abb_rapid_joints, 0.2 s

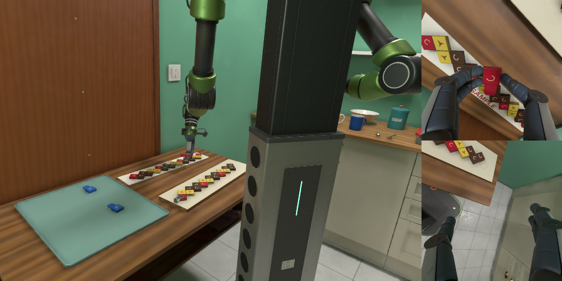R joints -8 -56 141 19 -85 30, 203 -179 244, 56 0 -83, 72 -49 48, 126, tips 0 -75 146, 12 74 147, -12 74 147. L joints -9 12 67 -8 -112 -11, 470 175 74, 10 0 -100, -94 34 -9, 29, tips 0 23 145, 12 -23 146, -12 -23 146. Torso joints 828. Base. Camera -775 474 570, 90 -30 -31, -30 -95 5
T_ROB_R: MoveAbsJ [-8.0,-55.9,141.4,18.8,-85.2,30.2], vmax, fine, tool0;
T_ROB_R: g_MoveTo 126.1;
T_ROB_R: Set_thumb [0.0,-74.9,145.6];
T_ROB_R: Set_index [11.5,73.7,146.7];
T_ROB_R: Set_middle [-11.5,73.7,146.7];
T_ROB_L: MoveAbsJ [-9.2,11.6,66.6,-8.3,-111.9,-10.5], vmax, fine, tool0;
T_ROB_L: g_MoveTo 28.5;
T_ROB_L: Set_thumb [0.0,22.9,145.2];
T_ROB_L: Set_index [11.5,-22.8,146.2];
T_ROB_L: Set_middle [-11.5,-22.7,146.3];
Set_torso [827.8];
Set_base [0.0,0.0,0.0];

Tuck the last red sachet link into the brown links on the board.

T_ROB_R: MoveAbsJ [-7.9,-55.9,141.4,18.8,-85.2,30.1], vmax, fine, tool0;
T_ROB_R: Set_index [11.5,73.6,146.8];
T_ROB_R: Set_middle [-11.5,73.6,146.8];
T_ROB_L: MoveAbsJ [-18.7,15.3,61.2,1.4,-111.2,2.6], vmax, fine, tool0;
T_ROB_L: g_MoveTo 13.5;
T_ROB_L: Set_thumb [0.0,19.1,144.2];
T_ROB_L: Set_index [11.5,-19.1,145.4];
T_ROB_L: Set_middle [-11.5,-19.9,145.5];
Set_base [0.2,0.1,0.0];
